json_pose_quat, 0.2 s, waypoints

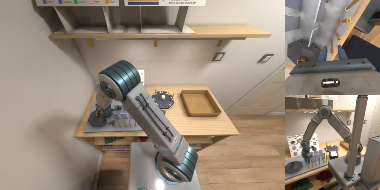R 334 381 116, 0 0 -100, -86 -51 0, 34. Base. Head -1 49. Camera 2 149 810, 66 -1 -75, -1 -100 0
{"arm": {"position": [0.334, 0.381, 0.116], "rotation": [0.001, 0.869, -0.495, 0.001], "gripper": 0.034}, "base": [0.000, 0.000, 0.000], "head": [-0.010, 0.850]}

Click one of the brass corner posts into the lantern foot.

{"arm": {"position": [0.334, 0.381, 0.103], "rotation": [-0.001, 0.869, -0.495, 0.002]}, "head": [-0.010, 0.849]}
